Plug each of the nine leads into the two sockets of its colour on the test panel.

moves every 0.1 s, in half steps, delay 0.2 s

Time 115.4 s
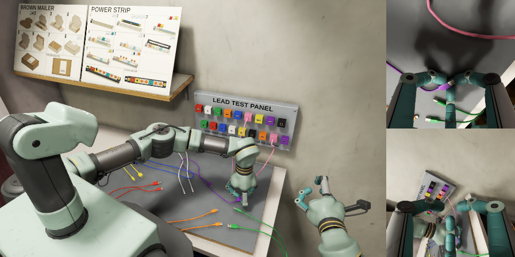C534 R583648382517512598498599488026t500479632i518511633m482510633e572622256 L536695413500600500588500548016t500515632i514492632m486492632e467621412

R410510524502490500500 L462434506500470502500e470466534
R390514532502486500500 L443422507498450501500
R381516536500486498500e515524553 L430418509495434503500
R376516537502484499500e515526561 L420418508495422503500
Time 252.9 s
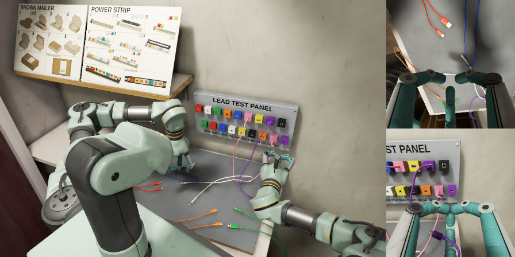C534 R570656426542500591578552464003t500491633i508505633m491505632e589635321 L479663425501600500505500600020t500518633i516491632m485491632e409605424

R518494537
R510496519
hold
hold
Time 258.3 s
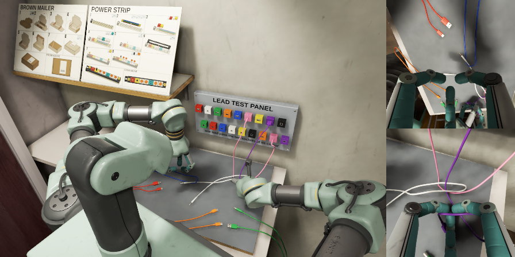C534 R540687421501567574586537465006t500489633i509506633m490505632e583613334 L479663425500600500505500600020t500518633i516491632m485491632e409605424

Ri507504500m492505500
hold
Rm496502501
Rm496502501
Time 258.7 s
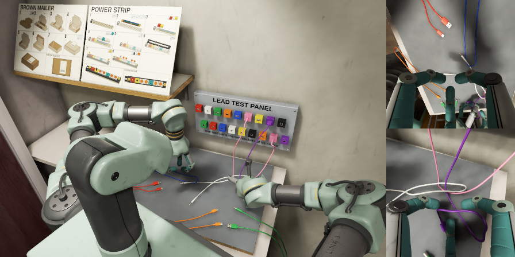C534 R540687421501567574586537465044t500469633i526515633m475514632e583613334 L479663425500600500505500600020t500518633i516491632m485491632e409605424

hold
Rm496503502
Rm495503502
hold
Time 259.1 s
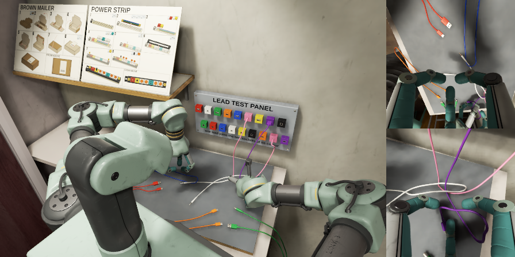C534 R540686421501567574586537465045t500469633i527516633m475514632e583612334 L479663425500600500505500600020t500518633i516491632m485491632e409605424

hold
R500500492
R498498489
R500494484m495503502
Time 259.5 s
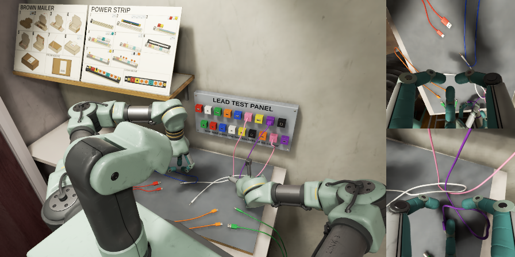C534 R540686421502567574586537465046t500469633i527516633m474515632e583612334 L479663425500600500505500600020t500518633i516491632m485491632e409605424

R499492477m494503502
R500488473500500500500m495503501
R500486471
R499482469m498501500
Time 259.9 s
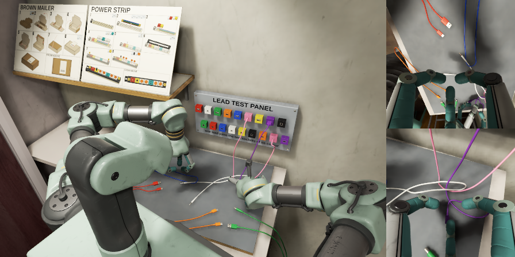C534 R540686419502567574586537465048t500469633i527516633m472516634e584612333 L479663425500600500505500600020t500518633i516491632m485491632e409605424

R500480465m502498499
R498476463m504498499
R499472459
R499470459
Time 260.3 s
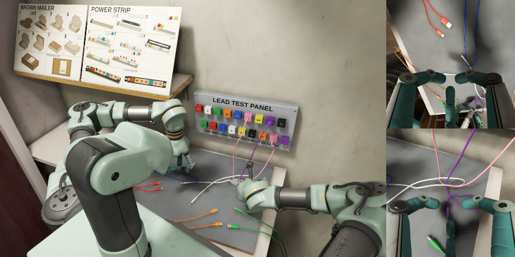C534 R540684414501567574586537465049t500469633i527516633m470517633e586611331 L479663425500600500505500600020t500518633i516491632m485491632e409605424

R499472459
R498478465
R500482475
R500488484
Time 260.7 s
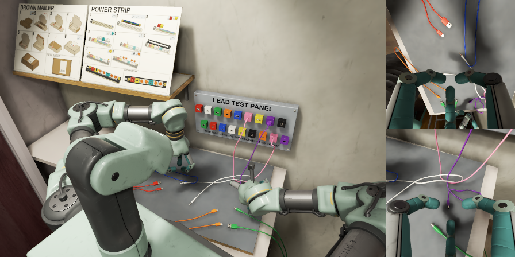C534 R540680408501567574586537465047t500469633i527516633m473516633e588608327 L479663425500600500505500600020t500518633i516491632m485491632e409605424

hold
hold
hold
hold
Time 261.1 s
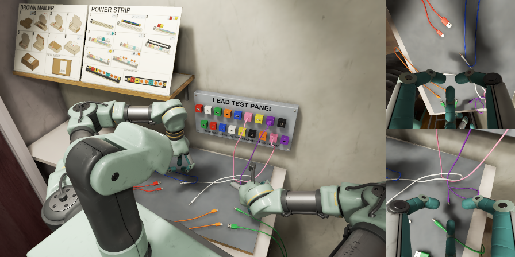C534 R540678406501567574586537465047t500469633i527516633m473516633e590606326 L479663425500600500505500600020t500518633i516491632m485491632e409605424

R512490491504504507500t500507500i493496500m507495500 L513500495500492502500t500499499i498501499m501501499
R524480483511510515500t500510500i490494500m510494500 L530502493500484502500t500497498i496503497m504503497
R548466468520518529500m509494500 L560510489499468504500t500499499i499501499m501501499
R570452455529526542500m505497500 L586516485497454503500t500498499i497502499m503502499
R588442447537532552500t500503500m503499500 L607520482497442505500t500501501i501499502m498499502
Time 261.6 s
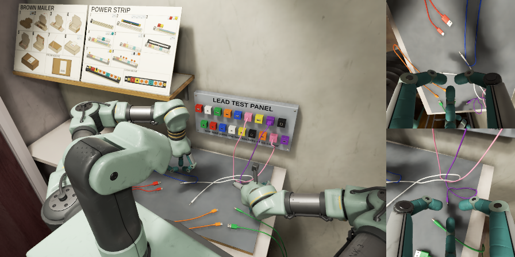C534 R542677405501565576583542463031t500476633i520512633m480512633e591607323 L482664425500600499500501600015t500516631i514492631m487492631e411605425

R596436442543536555500 L618524478495434505500
R596434440542538557500t500500499i497498499m504498498 L624526477495430505500
R596432438544538557500t500504496i491495495m508495494 L624530477495428505500t500501501
R594432440544538557500t500501500i500500501m499500500 L626534480495428503500
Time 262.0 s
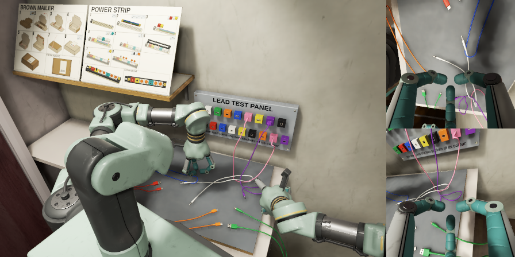C534 R555668398499549587561569461023t500480633i517510633m484510633e602616303 L498667422497600497469503595017t500516632i514492632m486492632e427608427

R596432440544538557500i503502501 L624540479493426503500
R594434442542536557500 L622544479494428501500
R589438445541534555500m498501501 L618546480494430501500
R572448455533528545500 L611546481494440501500
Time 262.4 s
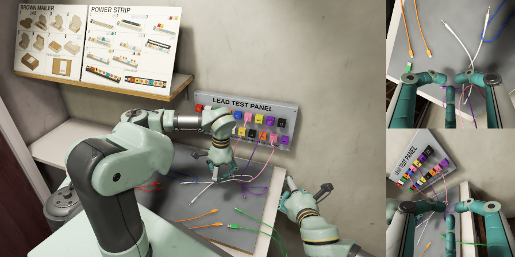C534 R569658390505531595532590469019t500481632i514508632m485508631e607627278 L516672419497600493439504579018t500517633i514492632m485491632e447615426

R551460467525522533500 L604544483496452499500
R527474482 L583534486498468500500
R510486492508506510500 L560524489499482498500
R503492497503502503500 L534512494
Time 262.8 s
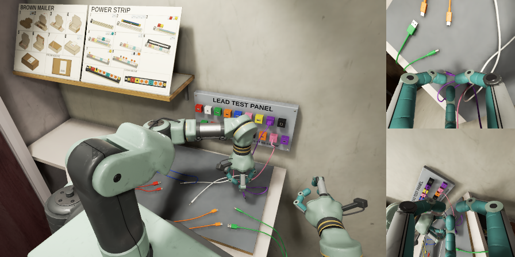C534 R583649382516514598501599486022t500481633i517510632m484509632e606632263 L537681416500599488414506551018t500517633i514492632m485491632e464622420

R498496500
L502500499
hold
L496498499500500500500
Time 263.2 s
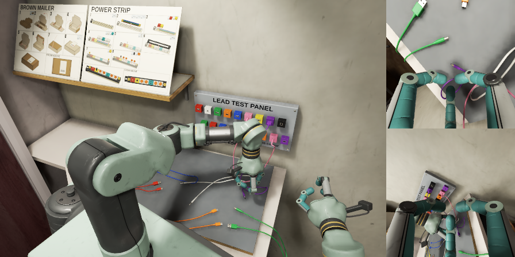C534 R584648381517512598498599488022t500481633i517510632m484509632e605633261 L543683415501599487411507546018t500517633i514492632m485491632e472624416

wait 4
R494496501 L496496499
R493496503 L496496501
hold
hold
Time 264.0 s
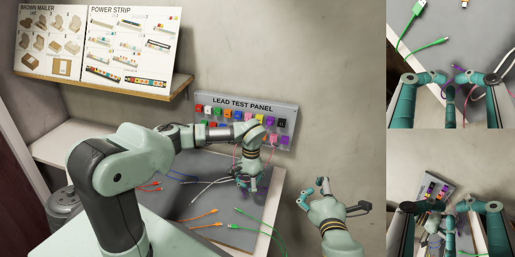C534 R584648381517512598498599488022t500481633i517510632m484509632e605633261 L543684415501599487411507546018t500517633i514492632m485491632e472624416

hold
L491508496
L485522492500498500500
L478540489
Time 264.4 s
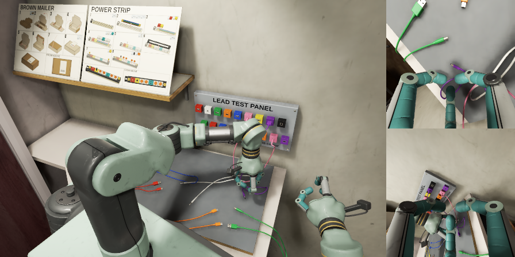C534 R584648382517512598498599488022t500481633i517510632m484509632e605633262 L543683416501599487411507546018t500517633i514492632m485491632e472624416

L475550486502498500500
L478552489
L485544492
L493532496500498500500
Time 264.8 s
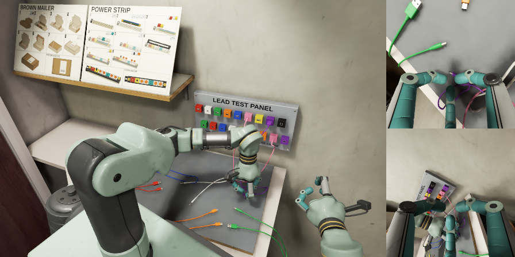C534 R584648382517512598498599488022t500481633i517510632m484509632e605633262 L540690414501599488411506545018t500517633i514492632m485491632e469628417

L496518499
hold
R496498499 L497504497
hold
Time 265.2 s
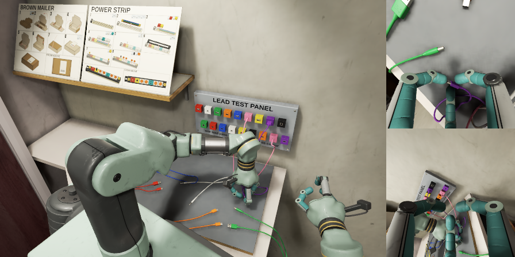C534 R584648382517512598498599488022t500481633i517510632m484509632e605633262 L539695413501599488411506544018t500517632i514492632m485491632e468632416

Lt500495500i496502500m504502500
hold
Li496502500
Lt500496501i496503500m503503501
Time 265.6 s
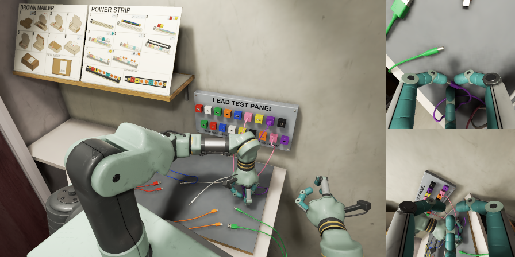C534 R583648382517512598498599488022t500481633i517510632m484509632e605633262 L539695414501599489410506544014t500515632i513493633m487492632e468632416

L497502497i496503500m503502501
Lt500496501i496503500m504502501
Lt500499500i498501499m501501500
Lt500497498i495502496m504503497
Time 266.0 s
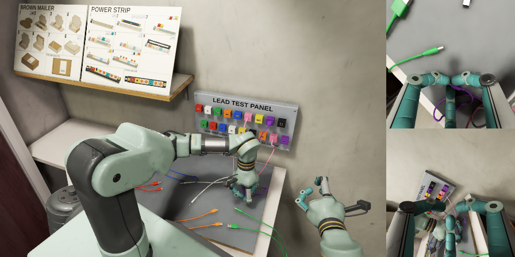C534 R584648382517512598498599488022t500481633i517510632m484509632e605633262 L539695414501599489410506544006t500511633i509495633m489493632e468632416

Lt500496497i494503495m506504496
hold
Li497502498m504503498
hold
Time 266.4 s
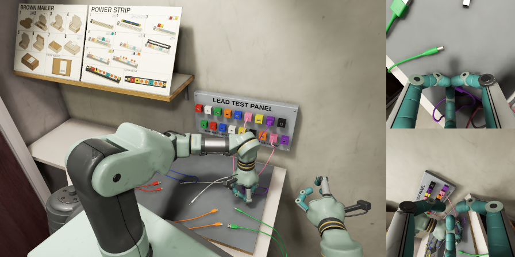C534 R584648382517512598498599488022t500481633i517510632m484509632e605633262 L539695414501599488410506544001t500509632i506496631m491494631e468632416

hold
L497498497t500496498i495503497m505504497
L497494497t500495498i494504496m506504496
L497484497500502500500t500495497
L495470495500506500500i494504496m506504496
L491462488500520500500t500495497
L487458478500538500500
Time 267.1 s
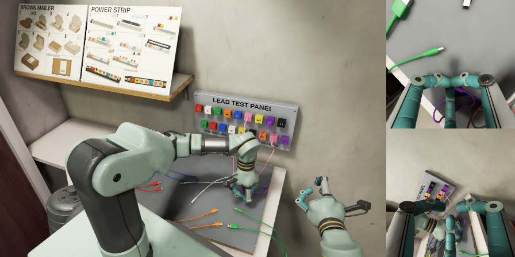C534 R584648382517512598498599488022t500481633i517510632m484509632e605633262 L539695413501599488410506544000t500508631i504497631m493495631e468632416

L484464472502560499500m507505495
L482470469502578499500
L482476471502588499500
L484478472502594500500
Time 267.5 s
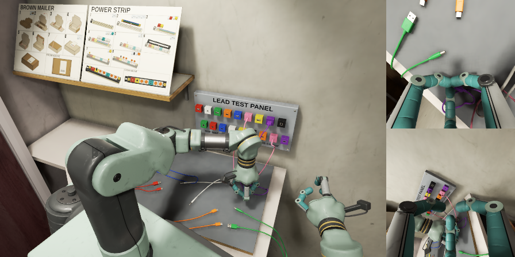C534 R584648382517512598498599488022t500481633i517510632m484509632e605633262 L538690411499599488417506555000t500508631i504497631m493495632e468627418

L485480474502596500500
L485482474502596499500
L485482474500596498500
L485480474500596498500
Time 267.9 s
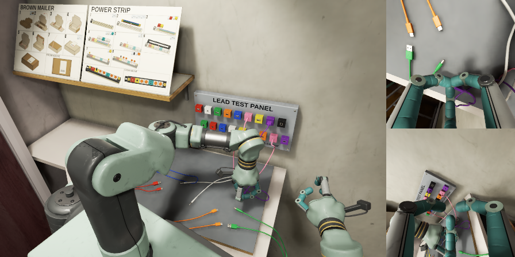C534 R584648382517512598498599488022t500481633i517510632m484509632e605633262 L535686406494600492457505590000t500508631i504497631m493495632e469622418

L485478478500596498500
L485478484500596498500
L487476495500596498500
R496498501 L489474504501596496500
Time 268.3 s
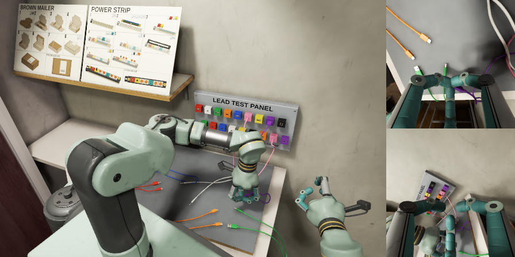C534 R584648382517512598498599488022t500481633i517510632m484509632e605633262 L534684403492600496502504600000t500508631i504497631m493495632e469616418

R483500502500498500500 L489472512501596496500
R467506509500496500500 L489472514499596498500
R439516517500490500500 L488472518499596498500
R413526523502486500500 L490472518499596498500
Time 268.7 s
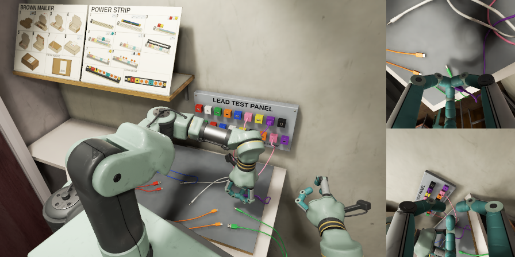C534 R583648382517512598498599488022t500481633i517510632m484509632e605633262 L532680402493600501552503585000t500508631i504497631m493495632e469609419

R393532529502482500500 L489478520499596498500
R382536532502480499500 L491482522499596498500
R377536533502478499500 L490490526499596498500
R377538535502478499500 L491494531499594498500
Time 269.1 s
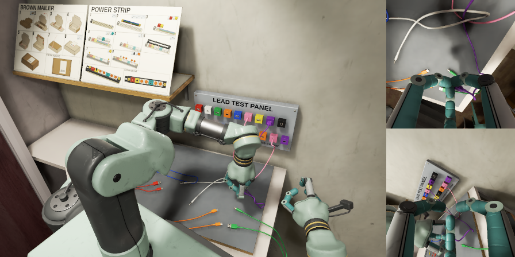C534 R572651385511512599498599488022t500481633i517510632m484509632e604638269 L531676406495600503591503541000t500508631i504497631m493495632e466603420

R377538535502478500500 L492498535498588500500
R377538533502478500500 L491498541498578500500
R379536534502478500500 L491498539498558500500
R386534531502480500500e463544571 L492496535499536498500
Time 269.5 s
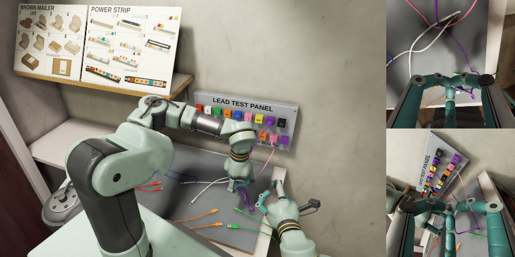C534 R552658390499511599500599489022t500481633i517510632m484509632e600648280 L530675410498600504600502491000t500508631i504497631m493495632e463600420

R406528525502482500500 L495496523500518498500
R430520519502488500500
R459510509
R479504503
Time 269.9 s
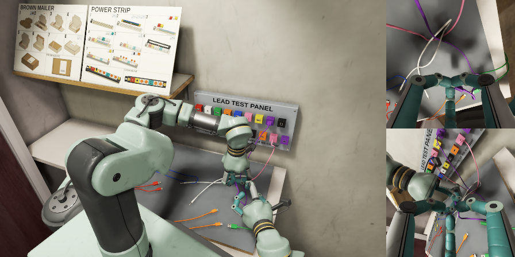C534 R534664396488509599501600491022t500481633i517510632m484509632e594656291 L529675416500600503594501466000t500508631i504497631m493495632e461600421

hold
hold
hold
hold
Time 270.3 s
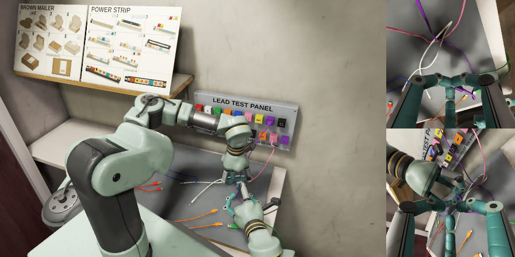C534 R529665397485509598501600491022t500481633i517510632m484509632e592658294 L529675417500600504594501465000t500508631i504497631m493495632e460599421

hold
R499496498 L499498496
R500496498
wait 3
R500502510504498501500
R500508525510496502500
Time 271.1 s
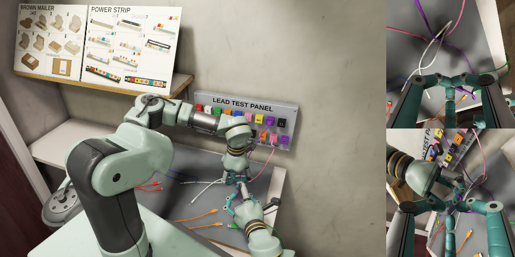C534 R529665397485509598501600491022t500481633i517510632m484509632e592658294 L529675417500600504594501465000t500508631i504497631m493495632e461600421

R502518544516496504500
R503524556518496504500
R501530558514496503500
R498532551
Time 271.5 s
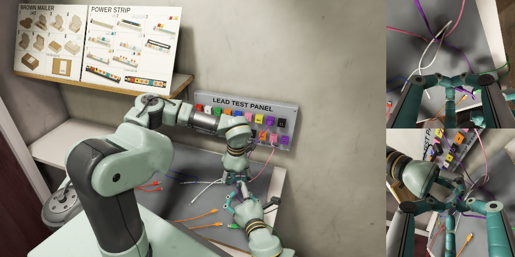C534 R529666400484505599500600495022t500481633i517510632m484509632e590660295 L529675416500600504594501465000t500508631i504497631m493495632e461600421

R496526542
R496518534
R497508524
R496504516
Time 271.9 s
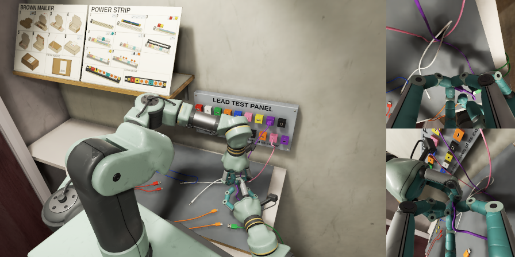C534 R530671409482499598499600501022t500481633i517510632m484509632e585665298 L529675417500600504594501465000t500508631i504497631m493495632e461600421

R498500510
hold
hold
Rt500505500i497498500m503498500
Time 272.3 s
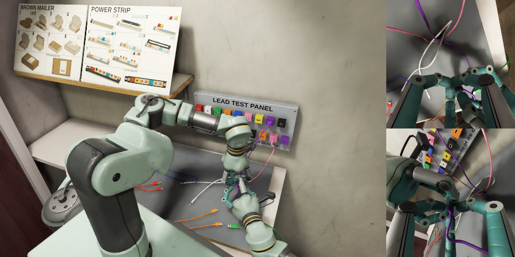C534 R529673413482499598499600501022t500481633i517510632m484509632e584666300 L529675417500600504594501465000t500508631i504497631m493495632e461599421

Ri496498500m504498500
Rt500505500i496498500m504498500
Rt500504500i496498500m504498500
Rt500504500i496498500m504498500
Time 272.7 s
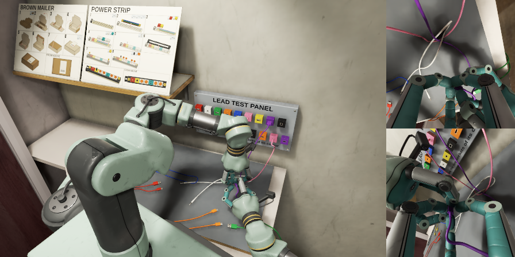C534 R529673413482499598499600501017t500485633i515509632m486508632e584666300 L529675417500600504594501465000t500508631i504497631m493495632e461599421

Ri496498500m504498500
Rt500501499i498499499m502499499
R499498498t500506495i492495493m508495493
Rt500511491i486492487m514491486
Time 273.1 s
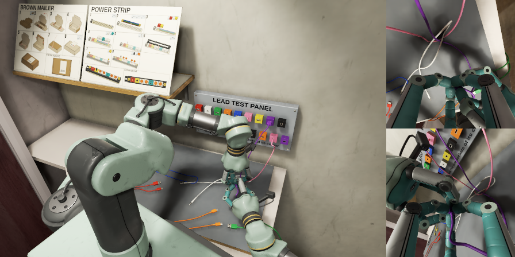C534 R529673413482499598499600501008t500489633i511507632m490506633e584666300 L529675417500600504594501465000t500508632i504497631m493495632e461600421

Ri485491486m515491486
Ri485491487
hold
hold
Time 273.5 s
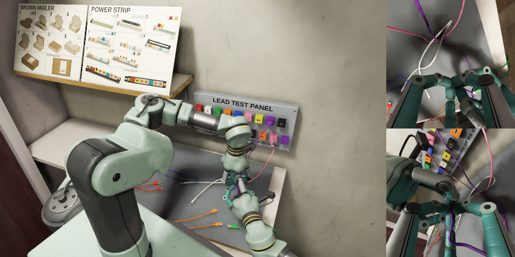C534 R529673413482499598499600501006t500490632i510506632m490505632e584666300 L529675416500600504594501465000t500508632i504498631m493495632e461600421

Ri486492487m515492487 Lt500497499i497502498m504502498
Lt500500499i499500500m501500500
Lt500502500i501499500m499499500
Lt500503500i503498500m497499500
Lt500504500i504498500m496498500
Lt500508500i510495500m493496500
Li509495501m494497500
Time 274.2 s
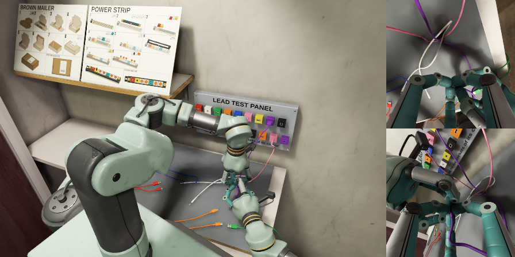C534 R529673413482499598499600501006t500490632i510506632m490506632e583666300 L529675417500600504594501465003t500510632i506496631m491494632e461599421

hold
hold
hold
L498496500
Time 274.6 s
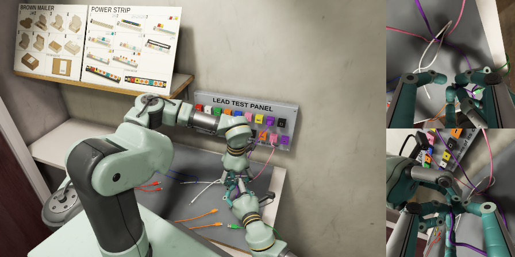C534 R529673413482499598499600501006t500490632i510506632m490506632e583666300 L529675417500600504594501465018t500517632i514492632m485491632e461599421

L499492504
L493484511t500500501
L487474520
R502494499501504494500 L467470527
R508492500503506486500 L441470532
R520486501503514470500 L413472531
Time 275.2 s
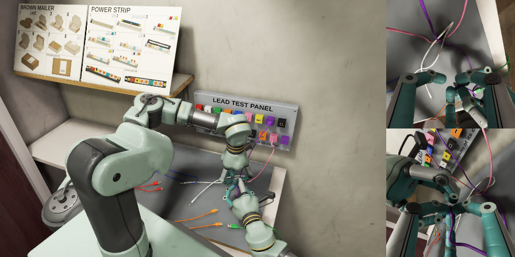C534 R529673413482499598499600501006t500490632i510506632m490506632e584666300 L528673418500600504594501465020t500518633i515491632m484491632e460598421

R538478505503522451500 L389474528498500501500
R554468506504532431500 L372476520
R570462510501540414500 L360476513496500501500
R580458510496546403500 L353476505496500501500
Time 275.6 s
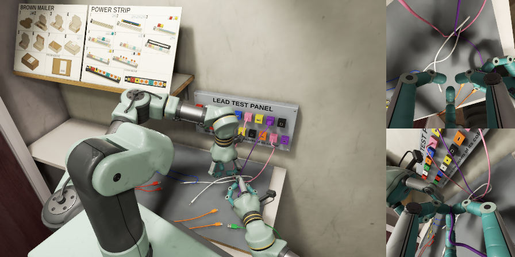C534 R531672413486499599508600502006t500490632i510506632m490506632e585664302 L519669423500600504594501465020t500518633i515491632m484491632e448595424

R584456511491548397500 L350474502494500501500
R586456512483548396500 L363478499
R588456512477550396500e504442552 L390482497496500501500
R587456514472548401500 L427486497
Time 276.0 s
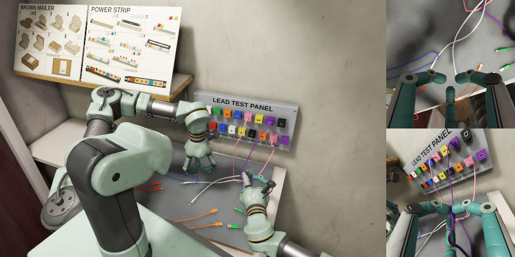C534 R545666415511500599557582494006t500490632i510506632m490506632e587656307 L494665425500600502594501465020t500518633i515491632m484491632e425593425

R586458520468546408500 L460492497
R581462531470538425500t500512492i484491487m516491487
R573470548474530443500
R564476562482520463500
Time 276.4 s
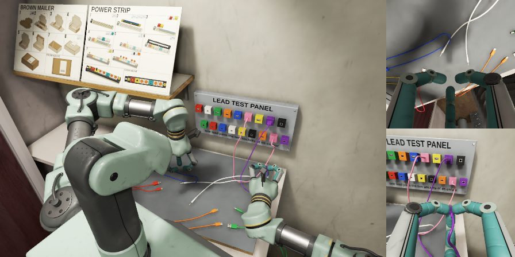C534 R559659418536500593586538466006t500490632i510506632m490506632e588648315 L480663425500600500594500465020t500518633i515491632m484491632e411593423

R553482574490512479500 L500496498
R544486574t500511493i485491488m515491488
R534490567t500510493i486492489m514492489
R527492551i487492490
